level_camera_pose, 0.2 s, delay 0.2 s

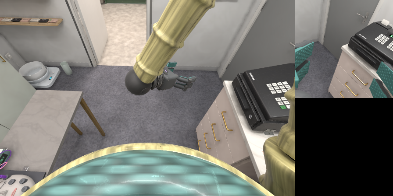R 146 410 428, 75 38 54, 58 -1 -81, 100. Base. Camera 807, 0 80 60, 100 0 0
R536602357575538554558499419100 B500500500

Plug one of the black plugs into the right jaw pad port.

R537602357575538554559499419100 B391500502
